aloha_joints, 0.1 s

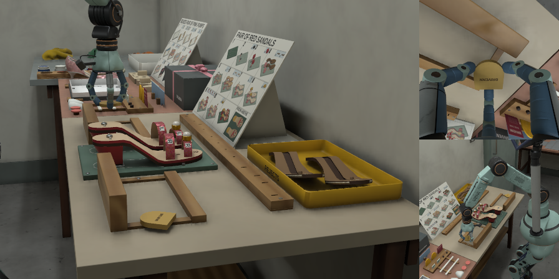R joints -44 40 100 -9 35 -38, 347 362 69, -1 0 -100, 1 100 0, 48, tips 0 -33 146, 28 16 146, -28 16 146. Torso joints 280. Base. Camera 192 -1171 377, 28 92 -27, 96 -28 1
[-0.770, 0.692, 1.752, -0.153, 0.611, -0.670, 0.34, 0.000, -0.033, 0.146, 0.028, 0.016, 0.146, -0.028, 0.016, 0.146, 0.280, 0.000, 0.000, 0.000]

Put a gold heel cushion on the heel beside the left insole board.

[-0.738, 0.566, 1.853, -0.144, 0.632, -0.658, 0.24, 0.000, -0.030, 0.146, 0.024, 0.014, 0.146, -0.025, 0.014, 0.145, 0.280, 0.000, 0.000, 0.000]
